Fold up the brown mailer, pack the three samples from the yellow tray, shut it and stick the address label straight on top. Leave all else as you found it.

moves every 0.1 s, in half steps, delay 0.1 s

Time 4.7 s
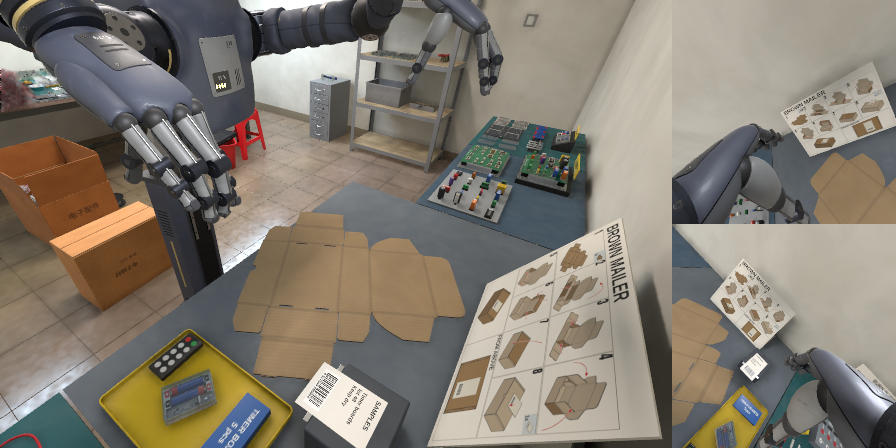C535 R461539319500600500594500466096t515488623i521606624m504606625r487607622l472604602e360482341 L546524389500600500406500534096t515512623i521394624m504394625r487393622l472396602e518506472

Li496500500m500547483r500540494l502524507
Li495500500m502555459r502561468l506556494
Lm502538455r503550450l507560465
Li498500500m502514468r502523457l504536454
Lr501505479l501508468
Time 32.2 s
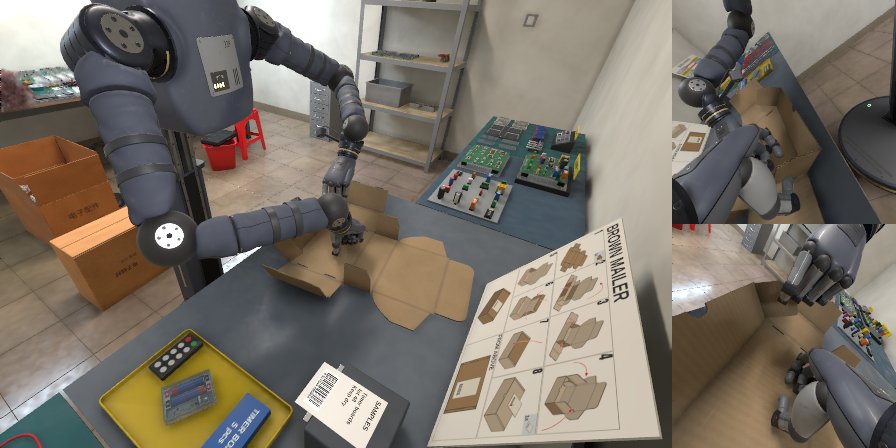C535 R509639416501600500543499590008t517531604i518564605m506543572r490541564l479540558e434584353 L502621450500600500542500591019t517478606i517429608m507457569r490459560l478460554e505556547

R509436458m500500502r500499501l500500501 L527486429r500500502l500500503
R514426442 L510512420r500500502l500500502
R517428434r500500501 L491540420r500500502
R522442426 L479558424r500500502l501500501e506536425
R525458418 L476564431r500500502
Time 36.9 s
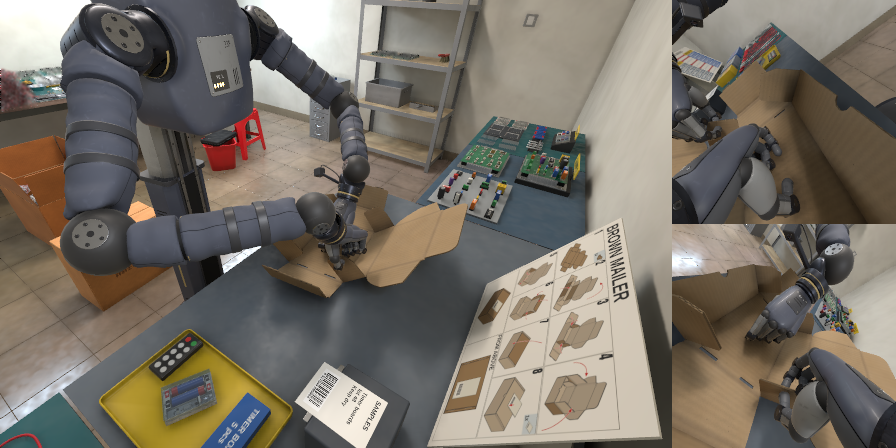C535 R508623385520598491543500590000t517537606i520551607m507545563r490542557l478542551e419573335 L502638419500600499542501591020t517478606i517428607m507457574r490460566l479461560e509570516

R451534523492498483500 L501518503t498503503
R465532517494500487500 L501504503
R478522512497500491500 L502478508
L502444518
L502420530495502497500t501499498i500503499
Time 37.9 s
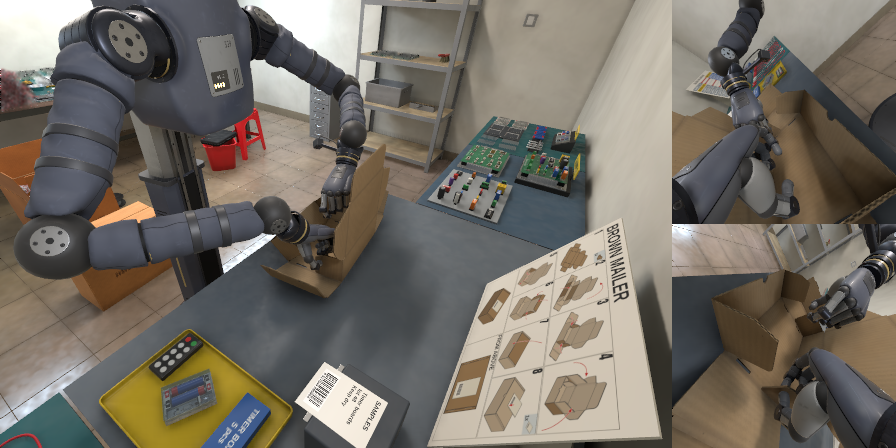C535 R498629390535592484542500591000t517537606i520551607m507545562r489542556l478542551e405575335 L503618430512598485546508588022t516479607i517427608m507457574r490460566l478461560e509560535

L501472546474506478500
L501472546474508478500
L501472546473508480500
L501474546474506481500
L500476543476506482500
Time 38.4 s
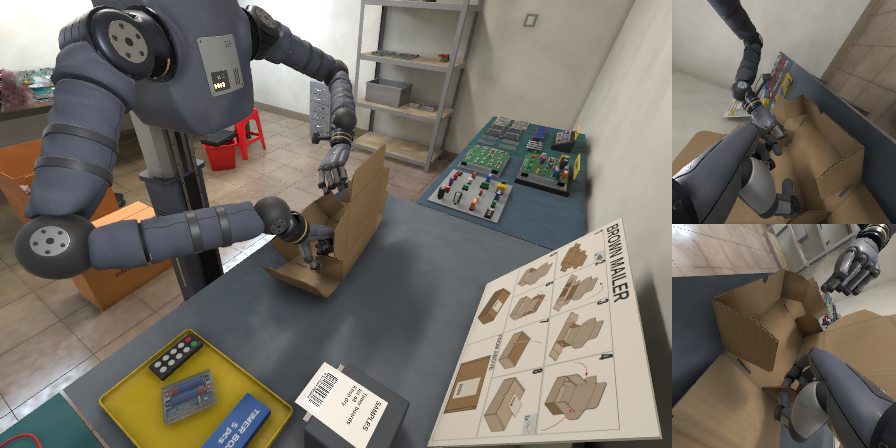C535 R498629390535592484542500591000t517537606i519551607m507545562r490543556l478542551e405575335 L504609442530586459554520581021t517479607i517427608m507457574r490460566l479461560e499552557

L502478537478506483500
L502480533480504482500
L503482528484504485500
L502486526484504487500
L502492516
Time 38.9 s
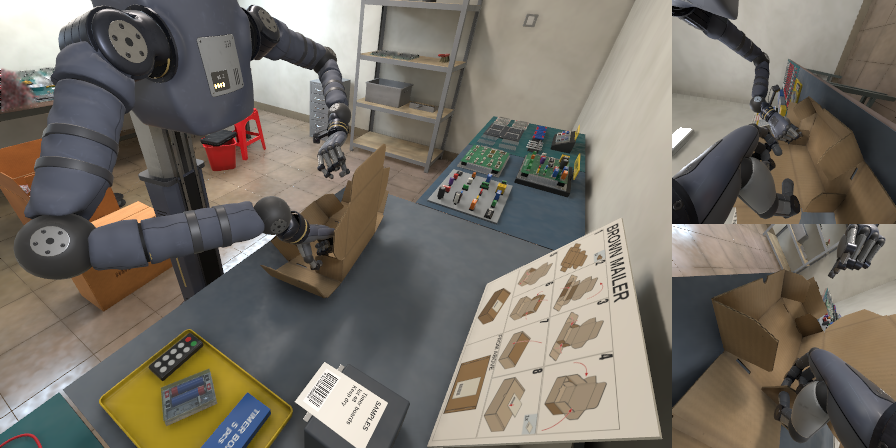C535 R498629390535592484542500591000t517537606i519551607m507545562r490543556l478542551e405575335 L505602452540571442561526575021t517479607i517427608m507457574r490460566l479461560e488545569

L499498504498500496500
Rt502509496 L501500498499500497500
hold
hold
hold
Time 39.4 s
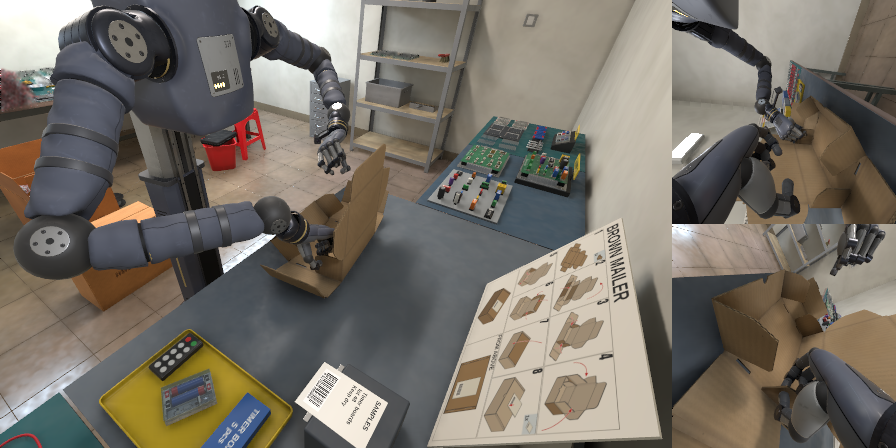C535 R498629390535592484542500591000t517537606i519551607m507545562r490543556l478542551e405575335 L506601454543567439563527573021t517479607i517427608m507457574r490460566l479461560e484546571

hold
L498500499
L497500498
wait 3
Lt508496502i499495503m499500504
Lt533479502i500474508m498495524r500502510l501501503
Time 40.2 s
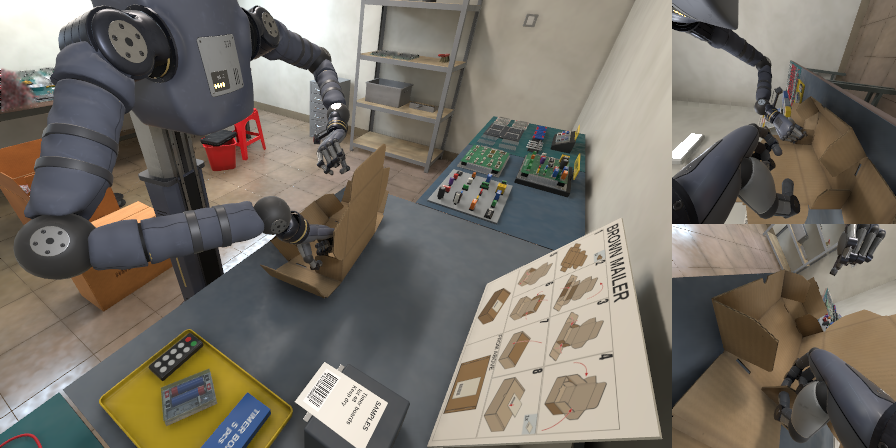C535 R498629390535592484542500591000t517537606i519551607m507545562r490543556l478542551e405575335 L505601453543567439563527573021t517479607i517427608m507457574r490460566l478461560e484546571

Rt503508496i503490492 Lt547459492i502447501m497457550r497481544l498496524
Lt540444477i505445490m499404532r493432551l490466543
Lt513441468i508459482m500404504r493400520l485427529
Lt493455472i508483489m498440482l484423499
Lt485475484i506494494m500481487r499464482l488452482
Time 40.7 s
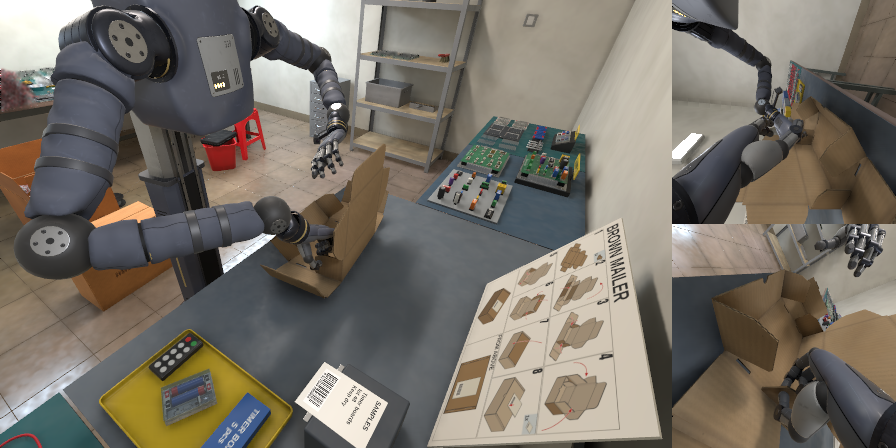C535 R498629390535592484542500591000t517537606i519551607m507545562r490543556l478542551e405575335 L505601453542567439563527573035t571412583i522361601m505362615r483379616l468409604e484546571

Lt491492496i503497497m499491491r500490491l496483487
Lt494498501i501497497m500494493r500493493l498495495
L499514497t497499501
L499534494m500498498
L499554490501502503500
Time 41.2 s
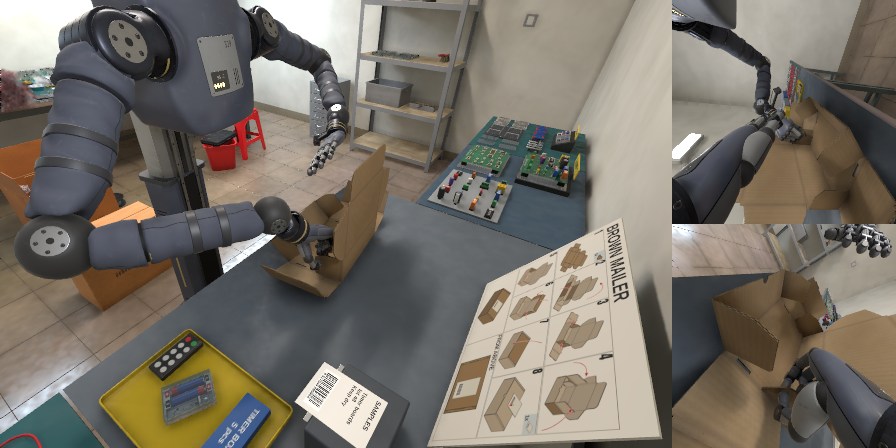C535 R498629390535592484542500591000t517537606i519551607m507545562r490543556l478542551e405575335 L505603453542567439563527573029t556396574i527357597m505347602r483356598l460377585e484547571

L500572486t501500500
L504576483501500503500
L511568483t499500500
L523550484503500507500t497499500e515532469
L535530480508500513500e536512467
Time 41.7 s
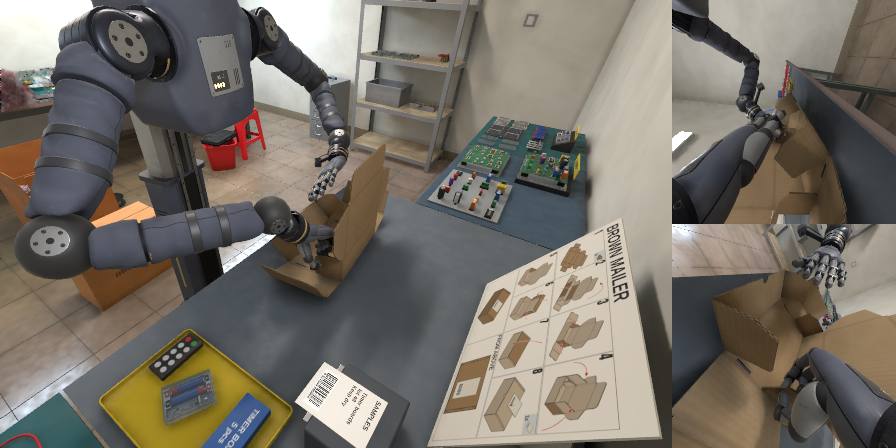C535 R498629390535592484542500591000t517537606i519551607m507545562r490543556l478542551e405575335 L506622449540568439563528573030t557397574i527357597m504347602r483356598l460377585e482562565

L538518482510500521500t499499500e546500466
L532514485513500528500e546494466
L528516490516500530500t503501501
L520518492516500530500t498500501
L516520494515500532500t499501501
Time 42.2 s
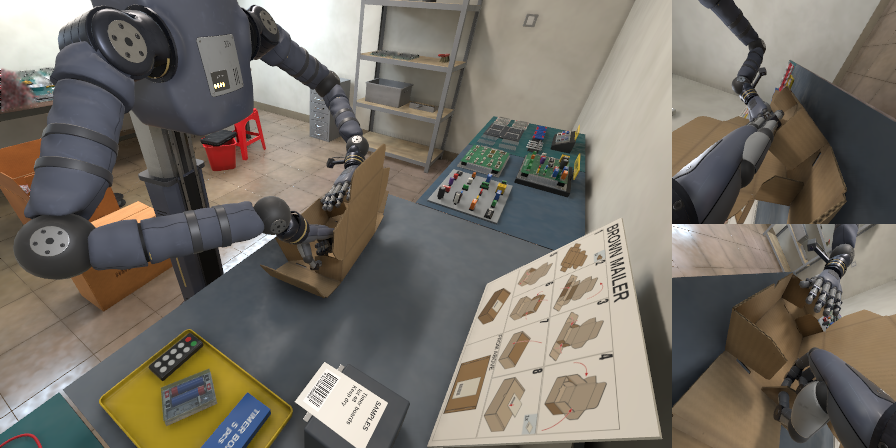C535 R498629390535592484542500591000t517537606i519551607m507545562r490543556l478542551e405575335 L514627445522582447556534576028t554395574i527357597m504347602r483356598l460377585e493562555

L513524494515500532500t503502501
L512524493516500530500
L509526494516500530500t505502501
L505528496515500532500t504502502
Rt503508497i503490491 L501528498515500532500e521506464
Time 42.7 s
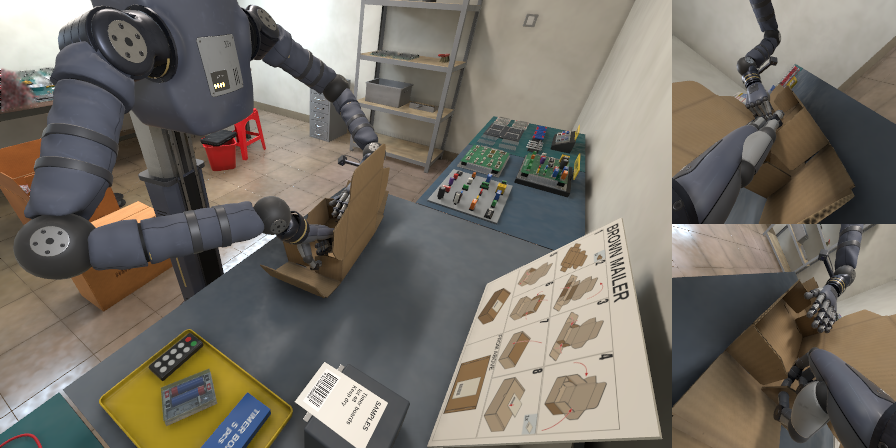C535 R498629390535592484542500591000t517537606i519551607m507545562r490543556l478542551e405575335 L517632444495592460545538581029t556396574i527357597m504347602r483356598l460377585e501563546

L491530499516500530500
L481532500515500529500
L481528500511500519500t503502502
L486522503t503503502
hold
